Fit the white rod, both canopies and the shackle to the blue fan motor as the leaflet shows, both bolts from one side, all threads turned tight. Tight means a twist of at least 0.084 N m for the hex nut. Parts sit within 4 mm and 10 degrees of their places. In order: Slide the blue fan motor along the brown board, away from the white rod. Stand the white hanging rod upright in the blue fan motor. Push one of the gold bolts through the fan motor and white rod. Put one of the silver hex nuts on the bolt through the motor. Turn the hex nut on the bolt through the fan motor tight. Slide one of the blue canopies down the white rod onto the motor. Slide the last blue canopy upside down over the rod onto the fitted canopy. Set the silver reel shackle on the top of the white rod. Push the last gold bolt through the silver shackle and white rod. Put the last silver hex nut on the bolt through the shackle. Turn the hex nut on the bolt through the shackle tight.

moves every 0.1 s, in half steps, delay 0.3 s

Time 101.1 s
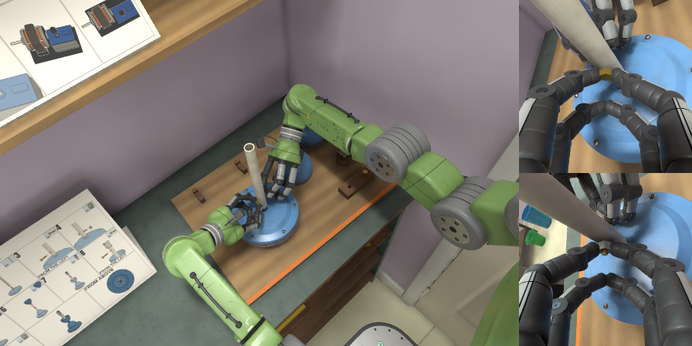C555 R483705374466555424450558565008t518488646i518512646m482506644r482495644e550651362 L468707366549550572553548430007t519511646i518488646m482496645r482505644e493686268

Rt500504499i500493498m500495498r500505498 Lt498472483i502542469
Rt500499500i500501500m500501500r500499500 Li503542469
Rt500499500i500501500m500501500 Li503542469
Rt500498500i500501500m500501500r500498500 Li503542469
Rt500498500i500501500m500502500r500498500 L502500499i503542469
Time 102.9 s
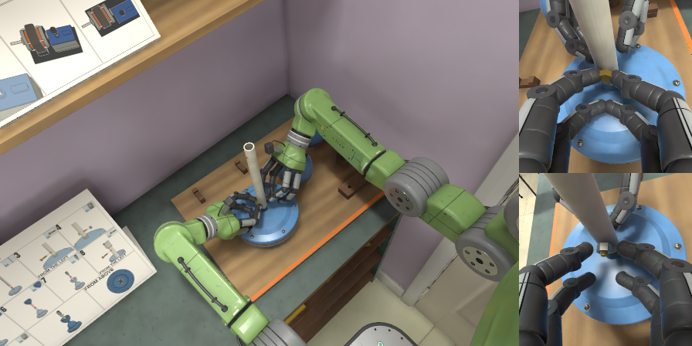C555 R482706374449568447440516578022t518481647i518519647m482519646r482481646e562668347 L469707366561556556560512421006t517510646i518488646m482496645r482505644e485678276

R500500500531500524500t500505500i500495500m500496500r500505500 L502498496472500481500i502542470
R502500499513500510500t500504501i500496501m500497501r500503501 Lt500472483i502542470
Rt500498501i500498502m500499502r500501502 L503500498497500500500i502542470
Ri500497500m500497501r500504501 Li502542470
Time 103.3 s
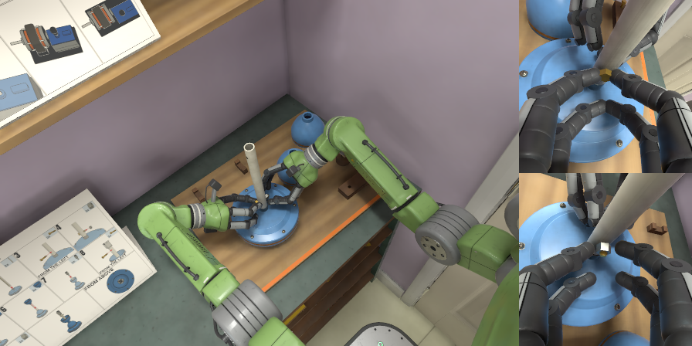C555 R481705375423561480446455571016t518483646i518516646m482517646r482483646e576683329 L470706364579551532556460427007t518511646i518488646m482496645r482505644e474663289

Rt500503499i500497499m500499499r500502499 Li502542470
R502500499t500511497i500489495m500491496r500510496 L503500498500500500500i502542470
Rt500516494i500481491m500483492r500517491 Li502542470
Rt500517492i500477488m500481490r500519490 Li502542470
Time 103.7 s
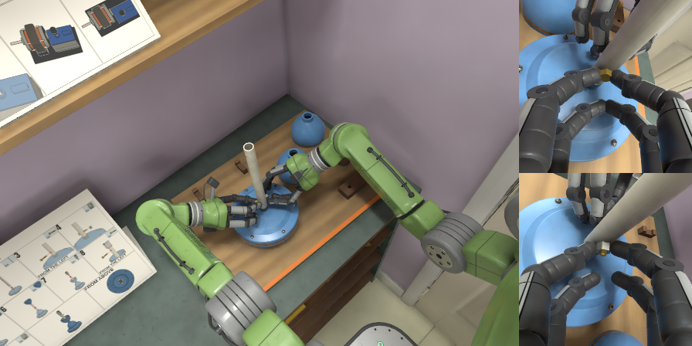C555 R481705375421559483448449568012t518483647i518512647m482513647r482487647e578684326 L470706364581550530554455429007t517511646i518489646m482496645r482505644e472661290

R502498499495500497500m500485492r500514492e491504512 L503500498505500503500i502542470e497498502
R502498499484500490500t500517493r500515493 L503500498513500510500i502542470
R502498499469500476500i500477488 L502500499527500522500i502542470
R502498499452500462500 L500500500540500532500i502542470
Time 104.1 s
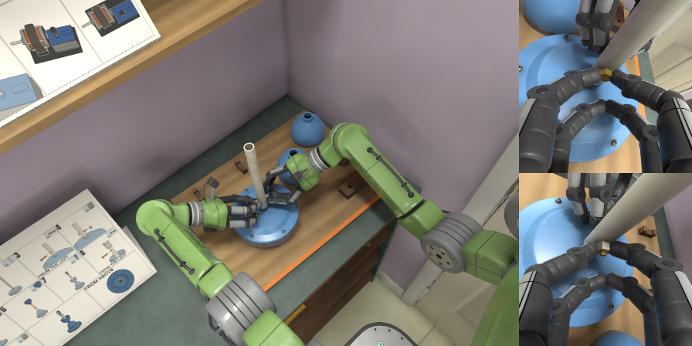C555 R481706375421559483448449568007t518487646i518511646m482506643r482495643e578684326 L470706364581550530555455429006t517511646i518489646m482496645r482505644e472662290

R503498498439500451500 L498500501551500539500i502542470
R503498498432500446500 L498500501557502544500i502542470
R502496499434500448500 L498498501559502545500i502542470
R502498499436500451500 L498498501555500541500i502542470
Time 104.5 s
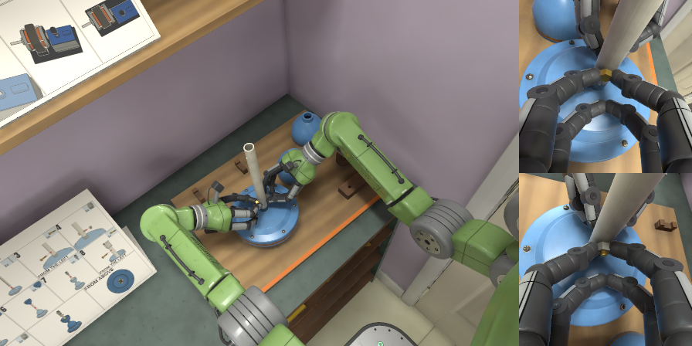C555 R481706375432566469441476577007t518487647i518510646m482506643r482495644e571679335 L470707365573555541560478423006t518511646i518489646m482496645r482505644e478668284

R503498498448500460500 L500498500543500532500i502542470
R503496498465500472500 L500498500530500522500i502542470
R502498496482500484500 L500500500518500514500i502541470
R503498495t501515493i500478490r500514493 Li502541470
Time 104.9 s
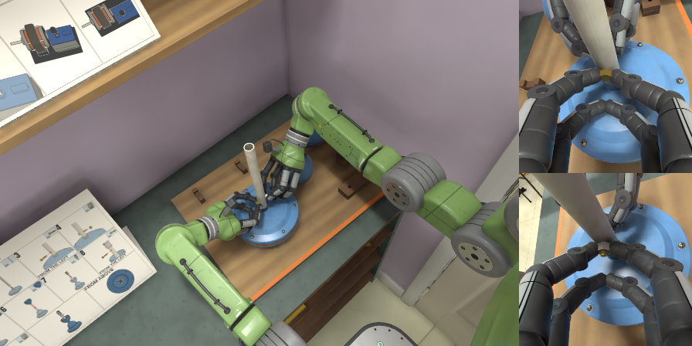C555 R482706374457563435443537573007t518487647i518511646m482506643r482495644e556661354 L469707366555554564558531424006t518511646i518489646m482496645r482505644e489680272

Rt500508497i500489496m500493497r500507497 Li502542470
Rt500499500i500499500m500500501r500500501 Li502542470
Rt500498500i500500499m500501500r500499500 Li502542470
Rt500498500i500500499m500501500r500498500 Li502542470
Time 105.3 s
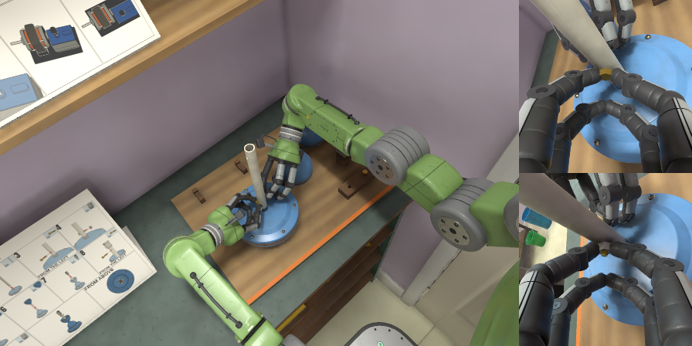C555 R482705374465556425450557565008t518488647i518512647m482506643r482495644e551653361 L468707366549550572553548430007t519511646i518488646m482496645r482505644e493684268

Rt500498500i500501499m500502499r500498499 Li502542470
Rt500497500i500502500m500503500r500497500 Li502542470
Rt500497500i500503500m500502500 Li502542470
Ri500502500m500501500r500498500 Li502542470
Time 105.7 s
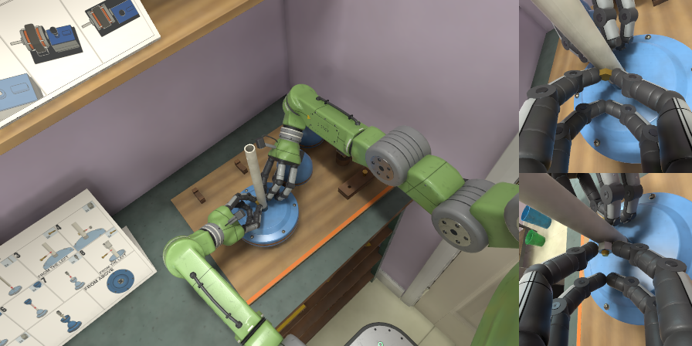C555 R483705373465556425450557565012t518486647i518514647m482508644r482493644e551653361 L468707366549550572553548430007t519511646i518488646m482496645r482505644e493684268

Rm500502501r500497501 Li502542470
Rt500501500i500499500m500504502r500496502 Li502542470
R502500499507500505500t501498500i500503500m500508502r500492502 L502500499495500497500i502542470
R500500500516500513500r500493501 L502500499487500490500i502542470
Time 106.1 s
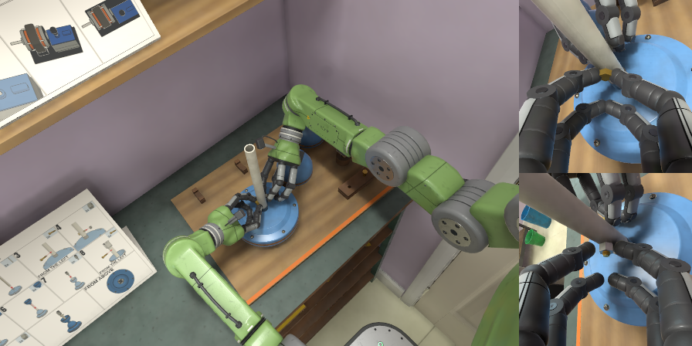C555 R482705373466556425450557565018t518483647i518517647m482510644r482490644e551653361 L468707366549550572553548430007t519511646i518488646m482496645r482505644e493684268

R502500499533500525500m500505501r500494501e512514486 L503500498473500478500i502542470e472490529
R502500499550500537500i500501500m500503501 L505500496458500467500i502542470
R502498496564500549500 L503498495447500458500i502542470
R502498496569500555500 L505498493440500456500i502541470
R502498499569500555500 L503496495440500456500i502541470
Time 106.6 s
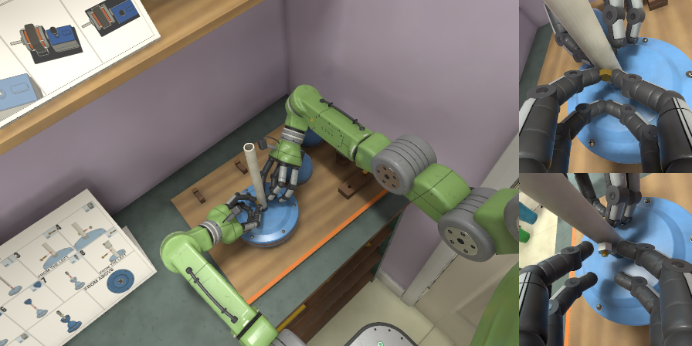C555 R482706374460561432445543571022t519481647i518519647m482518646r482482646e554656356 L468707366554553566557535426006t518511646i518489646m482496645r482505644e490682271

R502500499564500552500t500502500m500499500r500501500 L502496496444500458500i502542470
R502500499553500542500t500503499i500497499m500496499r500504499 L502498496453500466500i502542470
R502502499536500530500t500507497i500490497m500490497r500510497e525524467 L503498495467498478500i502542470e469464535
R502502499521500517500t500506500i500495500m500495500r500505500 L505500496481498489500i502541470
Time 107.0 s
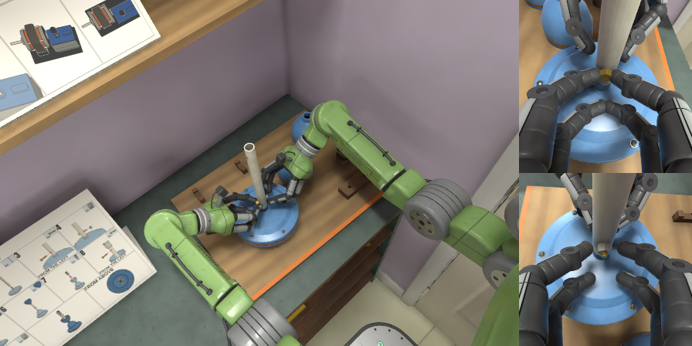C555 R481706375434567466440481578023t519481647i518519647m482519647r482481647e570671336 L470707365572555542560482422006t518511646i518489646m482496645r482505644e479670283

Rt500499501i500497501m500497501r500503501 L503500498493500495500i502542470
Ri500498502m500498502r500502502 Li502541470
Ri500496501 Li502542470
Rt500508497i500494497m500493497r500507497 Li502542470
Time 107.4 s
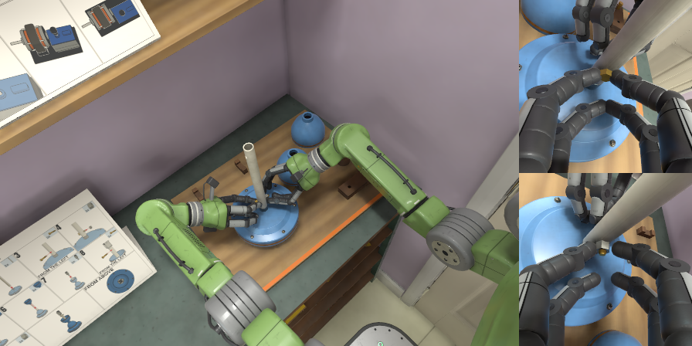C555 R481705376420558485448446567012t519485646i518513645m482512645r482488645e579678325 L470706364582550529554452431007t517511646i518489646m482496645r482505644e472661291

Rt500515495i500486493m500485493r500515493 Li502541470
Rt500519492i500479488m500479488r500521488 Li502542470
Rt500516493m500483491r500517491 Li502542470
R502498499496500498500t500516493i500479489 L503502498502502503500i502542470
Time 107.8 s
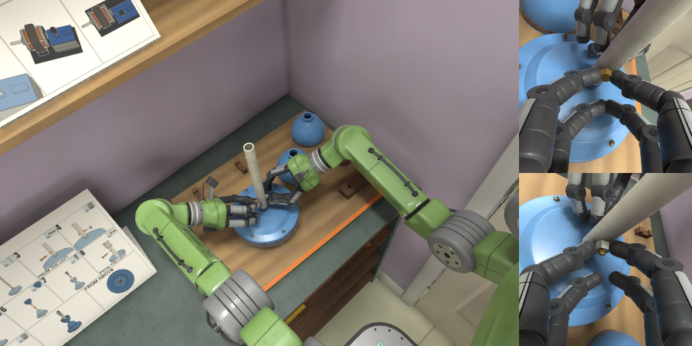C555 R481705376419557485449445566011t519484647i518511647m482510647r482490646e579678324 L470706364582549529554451431007t517511646i518489646m482496645r482505644e471661291

R502498499488500491500 L503502498509502508500i502542470
R502498499476500483500i500479490 L503502498520500515500i502541470
R502498499463500473500 L502502499530500525500i502541470
R502496499453500463500 L500500500540500532500i502541470e536556459
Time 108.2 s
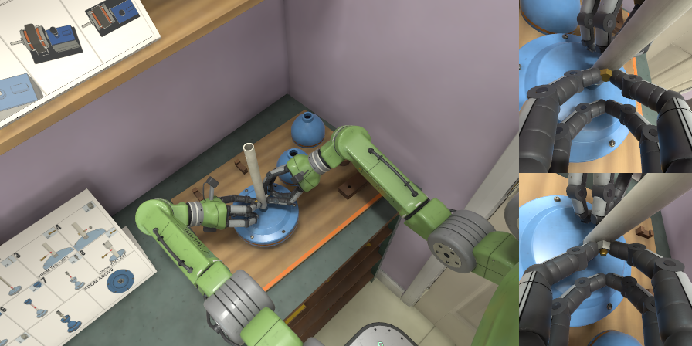C555 R481706375420558485449447567007t519487646i518511645m482505644r482495644e579678325 L470706364582550529554453430007t517511646i518489646m482496645r482505644e472661291

R502496499445500457500 L500500500548502536500i502541470
R502496499440500453500 L498500501552502540500i501541470
R502496499439500451500 L498498501553500542500i501542470
R502496499443500456500 L498498501550500537500i501541470
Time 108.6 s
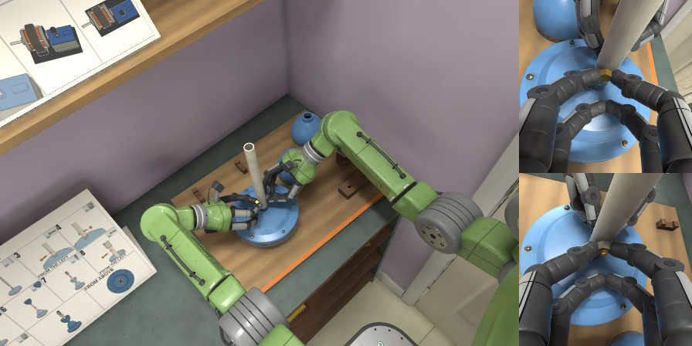C555 R481706375432566468441476577007t519488646i518511646m482505644r482495644e572671334 L470707365573555541560478423006t518511646i518489646m482496645r482505644e478670284

R502496499449500461500 L498498501543500532500i501541470
R502496499462500469500 L500500500534500524500i501541470
R500496497475500479500 L500500500524500517500i501541470
R502496496487500490500 L500500500513500510500i501541470
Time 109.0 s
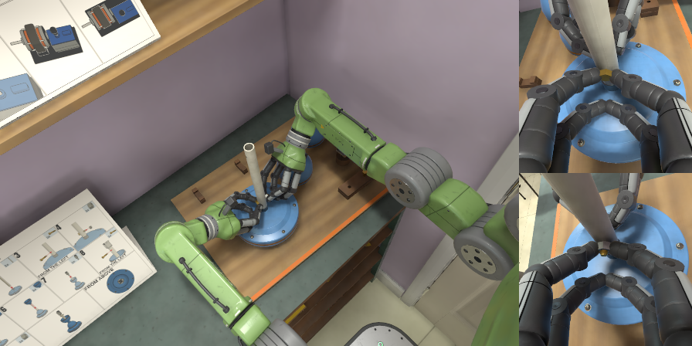C555 R482706374455564438442532575007t519487646i518511646m482505644r482495644e558656352 L469707366556555562559526423006t518511646i518489646m482496645r482505644e488681273

R502498496495500497500 Li501541470
R502498496 Li502542470
Li502542470
Rt500514493i500480490m500485492r500515492 Li502542470
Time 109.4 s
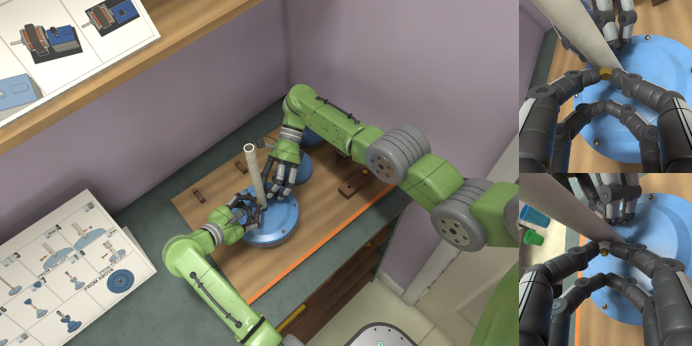C555 R482705374465556425450557565008t518488646i518512646m482505644r482495644e551652361 L468707366549550571553548430007t519511646i518489646m482496645r482505644e493686268

Rt500507497i500490496m500493497r500507497 Li502542470
Rt500499500i500500501m500500501r500500501 Li502542470
Ri500501500m500501500r500499500 Li502542470
Rt500498500i500501500m500501500r500499500 Li502542470
Rt500498500i500501499m500502499r500498499 Li502542470
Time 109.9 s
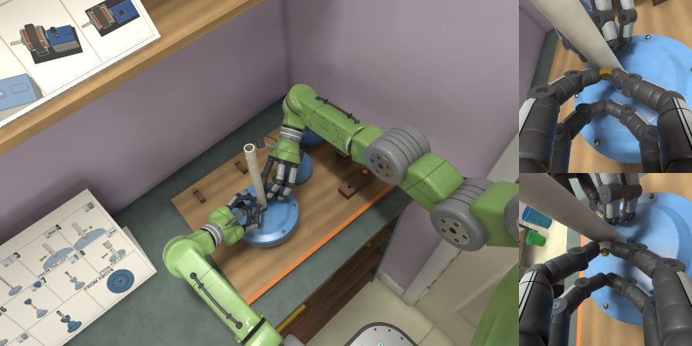C555 R483705374466556425450557565008t518488646i518513646m482506644r482494644e550652361 L468707366549550572553548430007t519511646i518488646m482496645r482505644e493686268

Rt500497500i500503500m500503500r500497500 Li502542470
Rt500498500i500503500 Li502542470
Ri500502500m500503500r500497500 Li502542470
Rm500505501r500495501 Li502542470
Ri500499500m500505501 Li502542470
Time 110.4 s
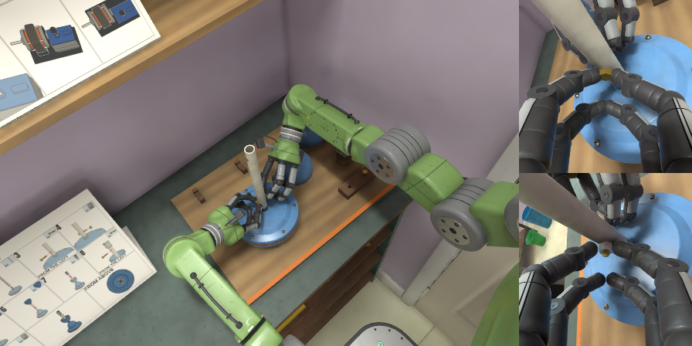C555 R482705373466556424450557565014t518485646i518515647m482508644r482491644e550652361 L468707366549550572553548430007t519511646i518488646m482496645r482505644e493686268

R502500499511500507500t500497500i500502500m500507502r500493502e512526486 L502500499492500493500i502542470
R499502498526500520500m500506501r500494501 L502500499479500483500i502542470
R500500497544500534500 L503500498462500471500i502542470
R500498497560500547500 L503500495449500461500i503541470
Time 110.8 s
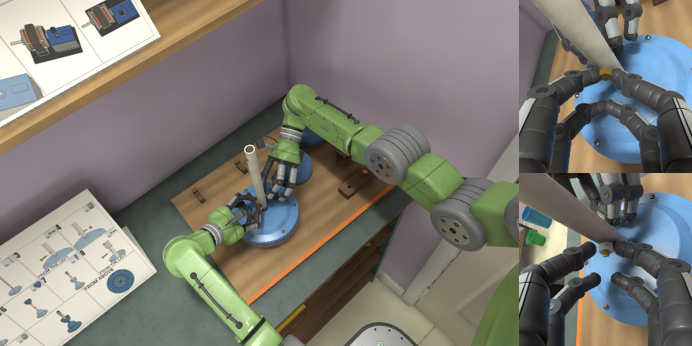C555 R482705373466556424450557565017t518484646i518517647m482513645r482487645e550652361 L468707366549550572553548430007t519511646i518488646m482496645r482505644e493686268

R500500497569500555500i500501500 L505498493441500455500i503541470
R502500499576498560500 L503498495435500450500i503541470
R502498499573498557500i500498500m500499500 L503496495437500453500i503541470
R502498499559500545500t500507498i500489496m500490497r500510497 L503496495449500464500i502541470
